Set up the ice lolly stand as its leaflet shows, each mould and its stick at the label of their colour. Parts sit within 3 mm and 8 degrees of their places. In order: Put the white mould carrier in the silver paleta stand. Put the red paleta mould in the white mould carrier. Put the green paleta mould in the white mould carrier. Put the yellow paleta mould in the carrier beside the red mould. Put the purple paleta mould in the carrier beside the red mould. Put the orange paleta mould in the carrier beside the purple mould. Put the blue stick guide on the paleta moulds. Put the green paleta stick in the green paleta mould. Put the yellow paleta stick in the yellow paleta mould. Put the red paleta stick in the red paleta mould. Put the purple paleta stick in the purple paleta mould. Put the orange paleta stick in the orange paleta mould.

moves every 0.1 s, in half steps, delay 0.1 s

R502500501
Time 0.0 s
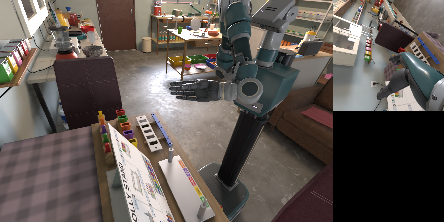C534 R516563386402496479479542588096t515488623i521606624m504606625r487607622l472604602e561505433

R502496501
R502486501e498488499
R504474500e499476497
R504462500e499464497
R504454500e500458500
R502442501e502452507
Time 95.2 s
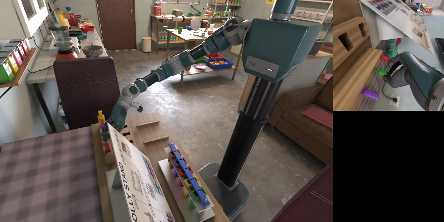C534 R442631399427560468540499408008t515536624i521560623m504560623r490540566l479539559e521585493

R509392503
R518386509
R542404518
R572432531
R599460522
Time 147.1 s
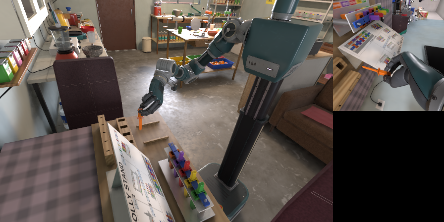C534 R485600397427560468540499408008t515536624i522560624m504559623r490540566l479539559e542600500

R601498448e538536454
R601498446e542536450
R599500447499498502500e546534447
R594506449
R583514456500500500500
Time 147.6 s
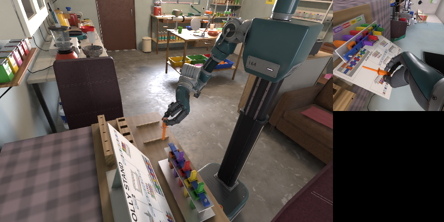C534 R510600383427560467540500409008t515536624i522560624m504559623r490540566l479539559e553610488

R561524467
R537532482
R515524493
R507510498
R503500499
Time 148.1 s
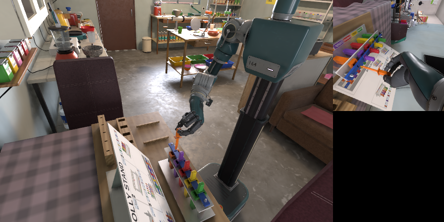C534 R521605378427560468540500408008t515536624i522560624m504559623r490540566l479539559e562614483

hold
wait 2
R502500501503500499500
R500502500505502498500
R498504499507504498500
R499504497505504498500
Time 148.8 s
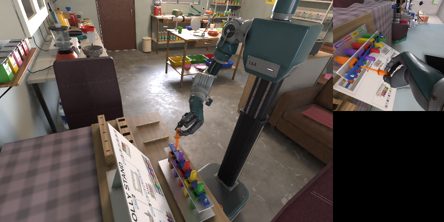C534 R520606378427561469540501408008t515536624i522560624m504559623r490540566l479539559e562614482

R503508499505502498500
R503512499
R503516499
R502516501
R504510500
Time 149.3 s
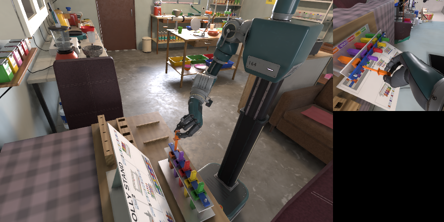C534 R520608377428563472538503408008t515536624i522560624m504559623r490540566l479539559e562614481

R504504500
hold
hold
hold
R504512501
R504526501
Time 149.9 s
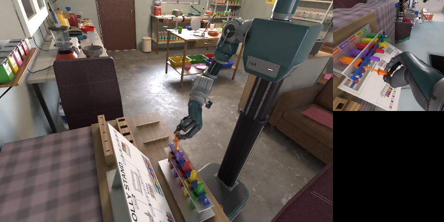C534 R520610377428563472538503408008t515536624i522560624m504559623r490540566l479539559e562615481

R504542500e522502517
R503550499e523502517
R503550499e519502518
R503542499e512502515
R503530499
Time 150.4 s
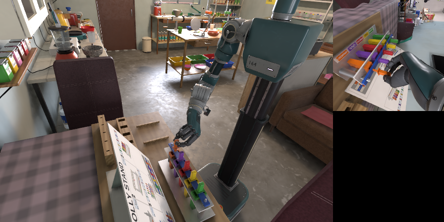C534 R520621377428563472538503408008t515536624i522560624m504559623r490540566l479539559e567615485

R503522499
hold
hold
hold
Rt500504499i500499499m500498499
Rt499500500i500499500m500499500
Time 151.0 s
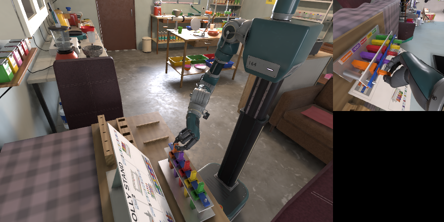C534 R520625377428563472538503408008t515536624i522560624m504559623r490540566l479539559e568615486

Rt500499500i500501500m500501500
Rt500498500i500502500m500502500
Rt500498500i500503500m500503500
hold
Rt500496500m501502501
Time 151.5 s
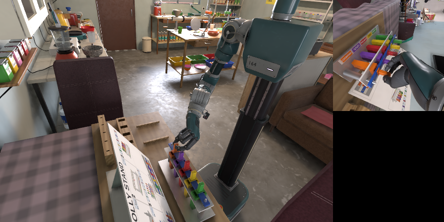C534 R520625377428563472538503408013t515534624i522562624m504561623r490540566l479539559e568615486

Ri501500501
R513492505m501501501
R530476511
R545464517t500499500
R548460516i500501500m501500501
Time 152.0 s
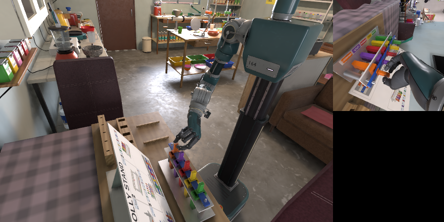C534 R522623378428563472538503408018t515530624i523563625m505563624r490540566l479539559e569615487

R536470511m501501501
Ri501501500
Ri501501500
hold
hold
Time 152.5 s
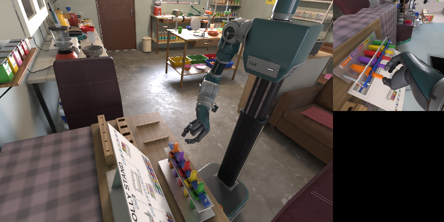C534 R529617381428563472538503408020t515530624i524564625m506564625r490540566l479539559e572616488

hold
hold
R504500500
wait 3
R517484500t500494500i500506500m500506500
R529468496t500488500i500511500m500511500
R533454480t500484500i500516500m500516500
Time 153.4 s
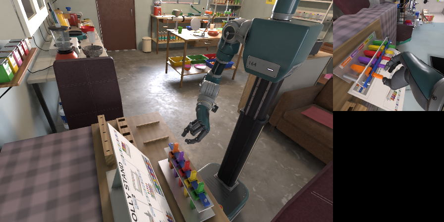C534 R529617381428563472538503408020t515529624i524565625m506565625r490540566l479539559e573616488

R525450462t500487500e471502446
R518450451e438496443
R512456451t500497500e437492440
R509458452498500499500e439488439
R511456453498500499500e435480440
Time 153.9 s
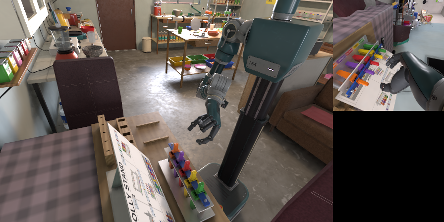C534 R535605372427563472538504408055t515512624i524581625m506581625r490540566l479539559e565616475

R512462457e435476446
R510468463e447476454
R506482479e469484474
R505492493
hold
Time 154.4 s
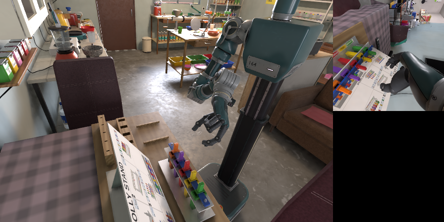C534 R537596362428563472538503408055t515512624i524581625m506581625r490540566l479539559e551611462

hold
R503500499
hold
hold
hold
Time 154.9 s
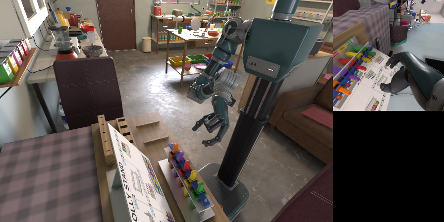C534 R537596362428563472538503408055t515512624i524581625m506581625r490540566l479539559e551611462

hold
hold
hold
hold
hold
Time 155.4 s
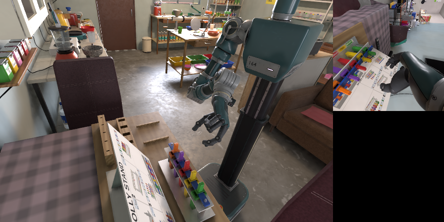C534 R537596362428563472538503408055t515512624i524581625m506581625r490540566l479539559e551611462

hold
hold
hold
hold
hold
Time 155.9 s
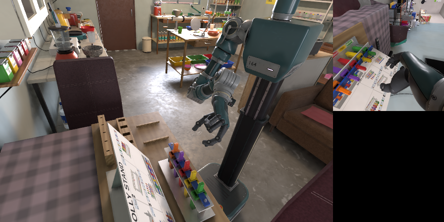C534 R537596362428563472538503408055t515512624i524581625m506581625r490540566l479539559e551611462

done
